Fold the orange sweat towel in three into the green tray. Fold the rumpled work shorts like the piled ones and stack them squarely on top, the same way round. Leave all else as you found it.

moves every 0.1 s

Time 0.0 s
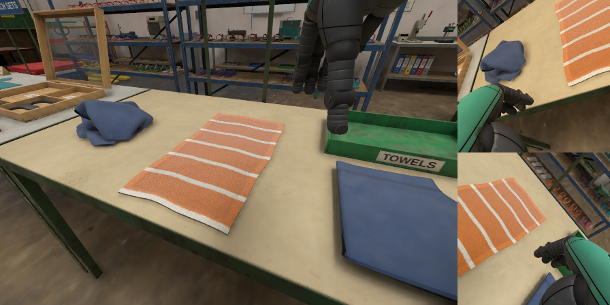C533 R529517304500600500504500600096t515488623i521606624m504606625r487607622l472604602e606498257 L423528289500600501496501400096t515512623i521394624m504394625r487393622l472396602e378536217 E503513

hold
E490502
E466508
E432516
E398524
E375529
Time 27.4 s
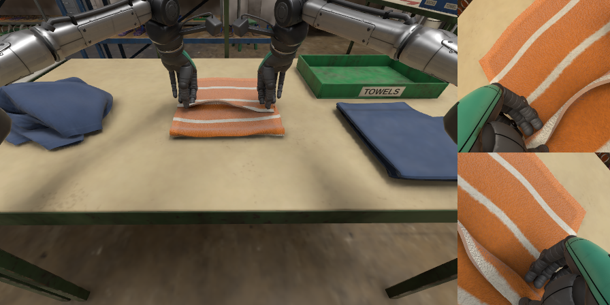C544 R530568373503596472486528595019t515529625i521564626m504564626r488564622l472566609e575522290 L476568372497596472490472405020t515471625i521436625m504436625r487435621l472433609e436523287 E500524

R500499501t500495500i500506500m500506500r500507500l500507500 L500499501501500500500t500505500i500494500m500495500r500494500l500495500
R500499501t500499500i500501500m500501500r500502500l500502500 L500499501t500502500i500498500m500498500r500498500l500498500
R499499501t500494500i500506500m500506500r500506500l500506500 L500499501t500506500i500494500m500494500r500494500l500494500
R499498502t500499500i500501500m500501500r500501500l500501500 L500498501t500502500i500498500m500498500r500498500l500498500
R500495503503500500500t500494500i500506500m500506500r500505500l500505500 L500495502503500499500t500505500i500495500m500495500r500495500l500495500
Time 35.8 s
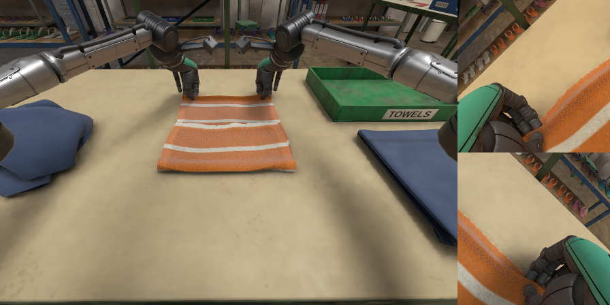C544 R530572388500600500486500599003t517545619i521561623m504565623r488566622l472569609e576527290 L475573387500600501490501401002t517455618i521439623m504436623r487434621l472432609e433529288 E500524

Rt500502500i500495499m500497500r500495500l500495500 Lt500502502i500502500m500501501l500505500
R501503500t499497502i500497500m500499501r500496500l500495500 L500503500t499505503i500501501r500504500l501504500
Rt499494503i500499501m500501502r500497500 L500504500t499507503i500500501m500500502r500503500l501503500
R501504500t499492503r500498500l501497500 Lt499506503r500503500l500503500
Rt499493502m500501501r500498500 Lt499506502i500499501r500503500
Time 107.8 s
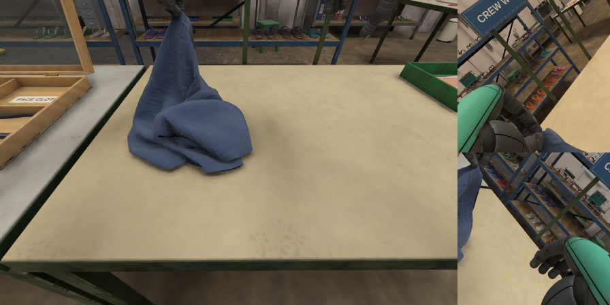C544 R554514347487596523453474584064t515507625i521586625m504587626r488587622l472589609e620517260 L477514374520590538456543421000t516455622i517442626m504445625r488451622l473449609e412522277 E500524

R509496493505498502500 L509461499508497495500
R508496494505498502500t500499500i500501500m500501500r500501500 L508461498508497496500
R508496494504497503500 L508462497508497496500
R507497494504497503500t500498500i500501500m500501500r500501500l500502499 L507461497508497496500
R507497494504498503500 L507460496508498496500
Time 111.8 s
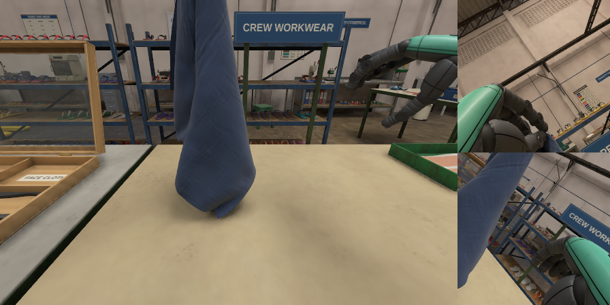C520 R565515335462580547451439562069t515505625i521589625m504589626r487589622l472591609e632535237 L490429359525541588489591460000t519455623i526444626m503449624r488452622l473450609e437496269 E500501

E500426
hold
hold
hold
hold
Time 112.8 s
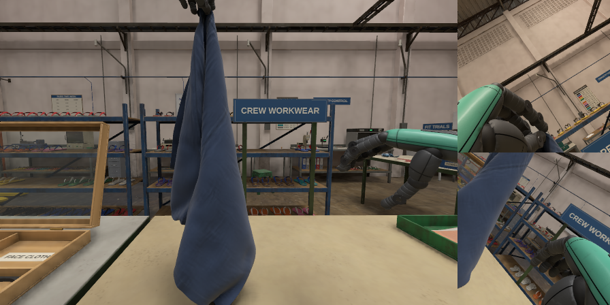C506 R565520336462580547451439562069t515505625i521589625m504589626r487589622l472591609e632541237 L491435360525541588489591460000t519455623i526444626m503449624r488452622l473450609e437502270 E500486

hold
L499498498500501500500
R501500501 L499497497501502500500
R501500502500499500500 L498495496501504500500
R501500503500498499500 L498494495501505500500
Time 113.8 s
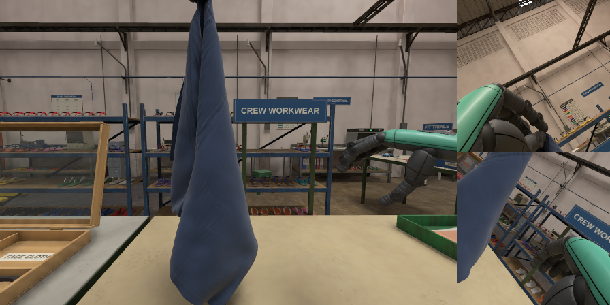C506 R566521338460580544446441560066t515507625i521587625m504588626r487589622l472591609e631541240 L489430356539539583484592464000t519455623i526444626m503449624r488452622l473450609e435502269 E500486

R503501507500495499500t500508500i500495500m500497499r500499500l500499500 L497489488502512499500
R503501507500495499500t500501500i500499500m500499500 L497490487502512499500
R503501507499495499500r500498500l500499500 L498491486502513499500
R503500506499496499500m500500501 L498493487502513499500m501506497
R503500506499496499500m500499500 L499494487502513499500
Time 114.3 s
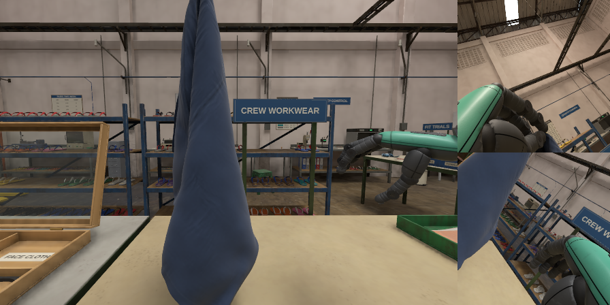C506 R567522342458582540441442556063t515508625i521586625m504587626r488587622l472589609e629541245 L489425350556536575478593471000t518455622i526444626m503449624r488452622l473450609e435503270 E500486

R504500506500496499500 L499495487502513498500
R503500506500496499500l500499500 L500495486502513498500
R503501505499496499500m500499500 L500496486501513498500
R502501505499496499500r500499500 L500496486501513498500
R503501505499497499500t500504500i500497500m500499500 L501497486502513498500
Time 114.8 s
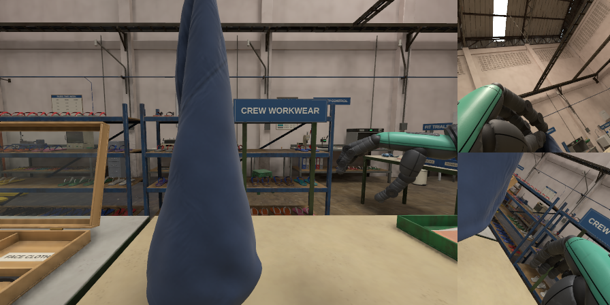C506 R569522345457583536436444552063t515508625i521586625m504586626r488587622l472588609e627540249 L490424343572532561476595479000t518455622i526444626m504449624r488452622l473450609e436504271 E500486

R502500506500497500500t500501500i500499500m500499500r500499500 L501497486502513498500
R502500505500496500500t500504500i500497500m500498500 L502497485502513498500
R502500505500496499500t501500500i500499500m500499500r500499500l500499500 L501497485501513498500
R502500504499496499500t500499500i500501500 L501499486501513498500
R501500504499497499500t500499500i500501500r500499500 L501499486501513498500
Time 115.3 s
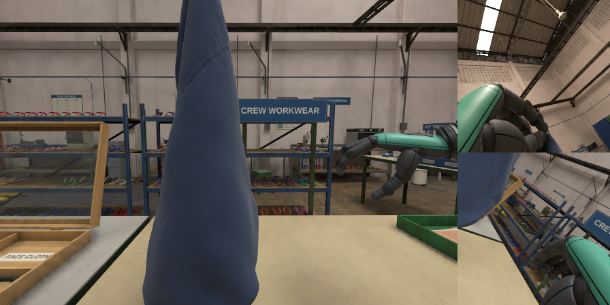C506 R570523348455583532432445548059t515510625i521583625m504584626r488585622l472587609e624540254 L491423336585528544475596487000t518455622i526445626m504449624r488452622l473450609e438505272 E500486

R500500504500497499500 L502500486501513498500
R500500504500497499500r500499500l500499500 L502499486501513498500
R500500504500496500500t500505500i500497500m500498500 L502500486500513497500
R500500504499496500500t500501500i500499500m500499500r500499500 L503499485500513497500
R500501505499497499500t500504500i500497500m500498500 L503500486500512498500
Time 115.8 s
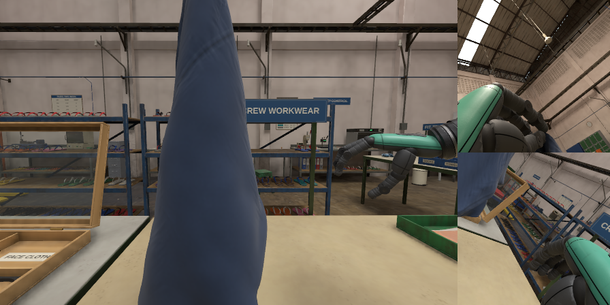C506 R570523350454584529429446544056t515512625i521583625m504583626r488584622l472586609e622540258 L493423328594523524478597494000t518454622i526445626m504449624r488452622l473450609e441506274 E500486

R500500504500497499500t500499500i501500500m500499500r500499500 L503499486501513498500
R500500503500497499500i500501500 L503500486501513498500
R500500503500497499500i500501500l500499500 L504500486500512498500
R500500503500497499500e495496506 L504500487500511498500
R499501503500497500500i500499500r500499500e496495505 L503500488500511498500
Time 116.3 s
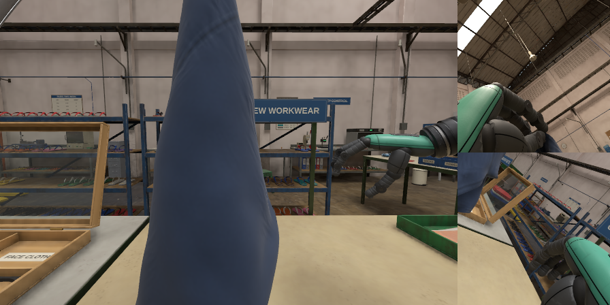C506 R570523352454585526425447541056t515512625i521583625m504582626r488583622l472585609e619538262 L495423321598520504480598499000t518454622i526445626m504449624r488452622l473450609e444505273 E500486

R500500502499498500500 L502500490500509498500
R500499502500498500500 L502499490500508499500
R500499501500498499500 L502500492500507499500
R500500501 L502500493500506499500
R500500501500499500500 L502500496500504499500
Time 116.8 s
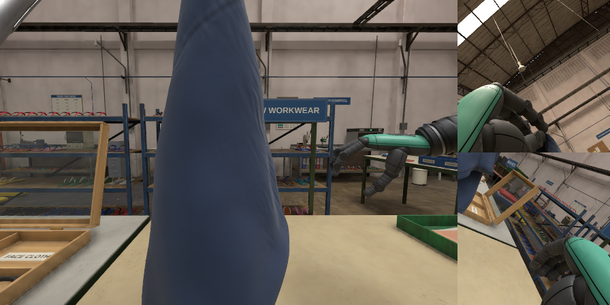C506 R570524353454585524424448538056t515512625i521582625m504582626r488583622l472584609e617537263 L496423317598517491483598502000t518454622i526444626m504449624r488452622l473450609e447504273 E500486

L501500497
L500499497
hold
hold
L500499499
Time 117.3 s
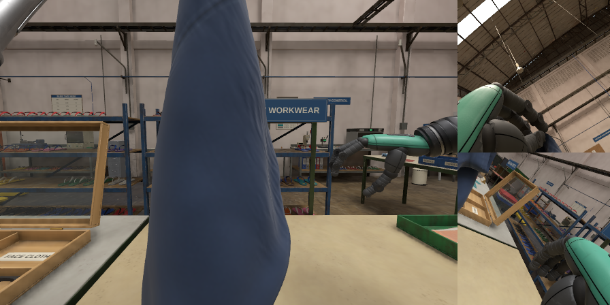C506 R570524353453585523424448538056t515512625i521582625m504582626r488583622l472584609e616537264 L497423316598517489483599502000t518454622i526444626m504449624r488452622l473450609e447504273 E500486

hold
hold
hold
hold
hold
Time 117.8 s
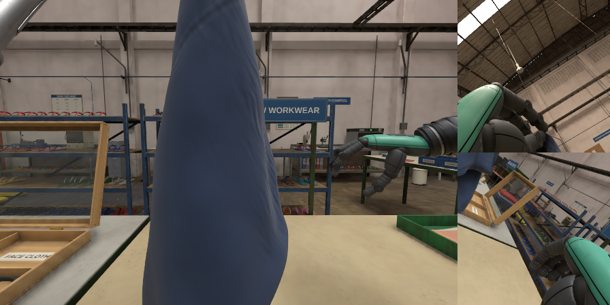C506 R570524353453585523424448538056t515512625i521582625m504582626r488583622l472584609e616537264 L497423316598517489483599502000t518454622i526444626m504449624r488452622l473450609e447504273 E500486

hold
hold
hold
hold
hold
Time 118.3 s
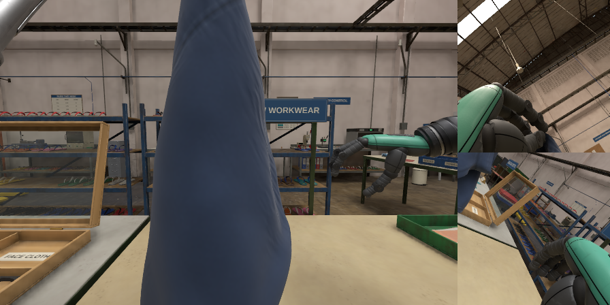C506 R570524353453585523424448538056t515512625i521582625m504582626r488583622l472584609e616537264 L497423316598517489483599502000t518454622i526444626m504449624r488452622l473450609e447504273 E500486

hold
hold
hold
hold
hold
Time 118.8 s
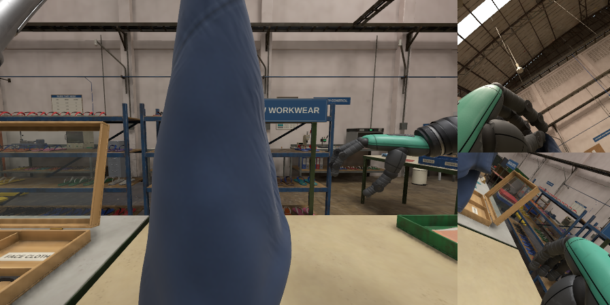C506 R570524353453585523424448538056t515512625i521582625m504582626r488583622l472584609e616537264 L497423316598517489483599502000t518454622i526444626m504449624r488452622l473450609e447504273 E500486

hold
hold
hold
hold
hold
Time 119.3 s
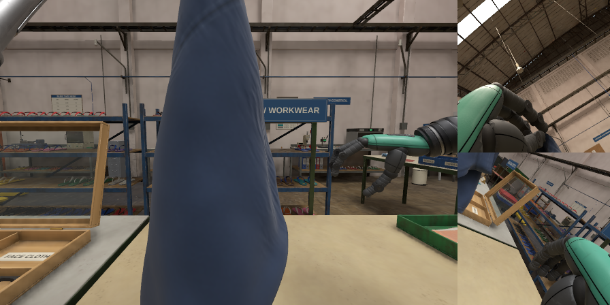C506 R570524353453585523424448538056t515512625i521582625m504582626r488583622l472584609e616537264 L497423316598517489483599502000t518454622i526444626m504449624r488452622l473450609e447504273 E500486

hold
hold
hold
hold
hold
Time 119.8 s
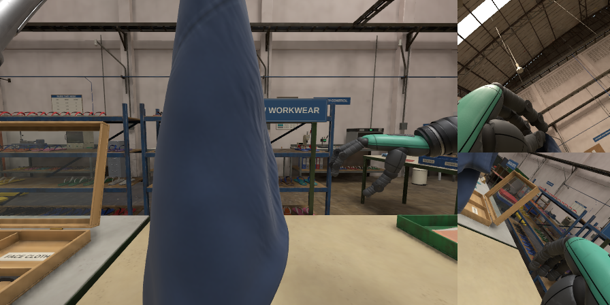C506 R570524353453585523424448538056t515512625i521582625m504582626r488583622l472584609e616537264 L497423316598517489483599502000t518454622i526444626m504449624r488452622l473450609e447504273 E500486

hold
hold
hold
hold
hold
hold
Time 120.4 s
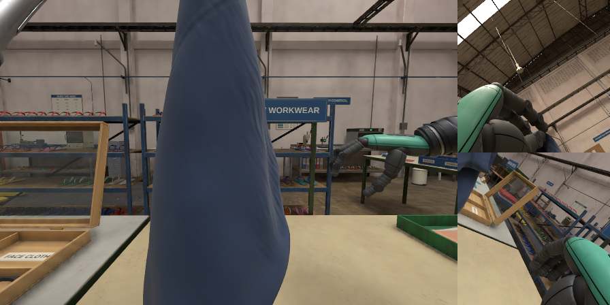C506 R570524353453585523424448538056t515512625i521582625m504582626r488583622l472584609e616537264 L497423316598517489483599502000t518454622i526444626m504449624r488452622l473450609e447504273 E500486

hold
hold
hold
hold
hold
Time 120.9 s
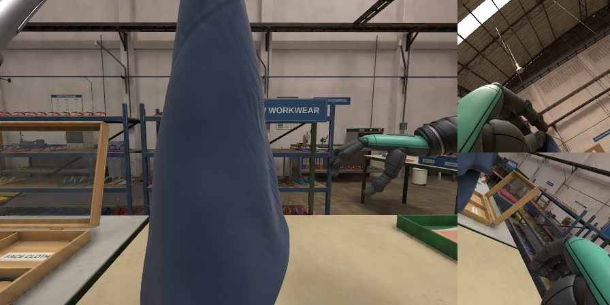C506 R570524353453585523424448538056t515512625i521582625m504582626r488583622l472584609e616537264 L497423316598517489483599502000t518454622i526444626m504449624r488452622l473450609e447504273 E500486

hold
hold
hold
hold
hold
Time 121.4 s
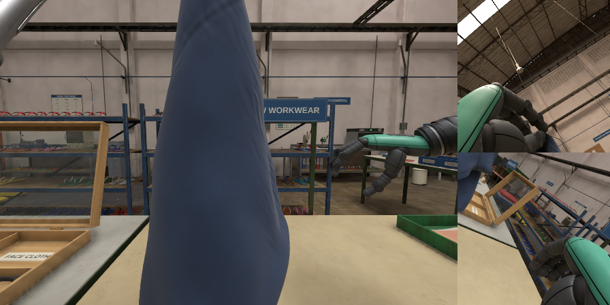C506 R570524353453585523424448538056t515512625i521582625m504582626r488583622l472584609e616537264 L497423316598517489483599502000t518454622i526444626m504449624r488452622l473450609e447504273 E500486

hold
hold
hold
hold
hold
hold
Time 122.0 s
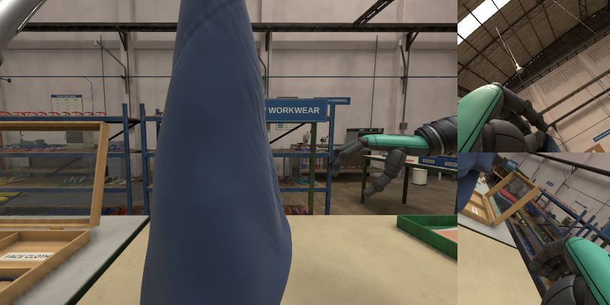C506 R570524353453585523424448538056t515512625i521582625m504582626r488583622l472584609e616537264 L497423316598517489483599502000t518454622i526444626m504449624r488452622l473450609e447504273 E500486

hold
hold
hold
hold
hold
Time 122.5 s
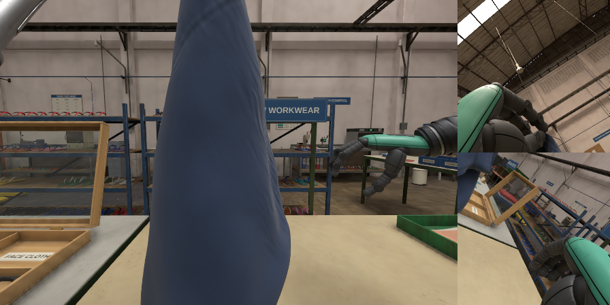C506 R570524353453585523424448538056t515512625i521582625m504582626r488583622l472584609e616537264 L497423316598517489483599502000t518454622i526444626m504449624r488452622l473450609e447504273 E500486

hold
hold
hold
hold
hold
